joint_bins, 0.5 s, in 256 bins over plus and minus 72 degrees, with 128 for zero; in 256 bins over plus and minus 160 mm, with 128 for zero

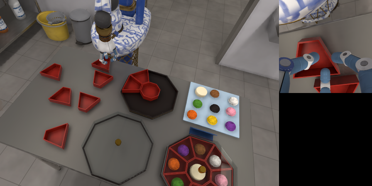R joints -38 9 -20 143 6 32 -34, 309 89 56, -4 -1 -100, 68 74 -3, 25, tips 0 -21 147, 18 10 147, -18 10 146. Torso joints 534. Base. Camera 929 418 757, -55 -11 -83, -30 95 7

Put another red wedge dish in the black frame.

130 135 130 129 133 121 123 30 128 132 128 125 126 128 131 126 128 128 128 128 128
